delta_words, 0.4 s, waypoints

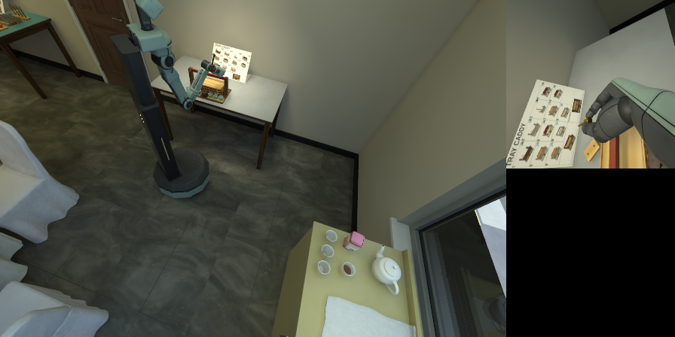R -195 1042 1899, -10 32 94, 84 53 -9, 2, tips 19 41 148, 22 69 150, 9 54 76, -13 52 68. Base. Camera 1303, 8 80 59, 99 -10 0

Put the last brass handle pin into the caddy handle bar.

R right 10 down 10 near 70 tipaway 12 cw 12 tipleft 22 close 2t501511497i502489496m500499501r500500500 B500500500
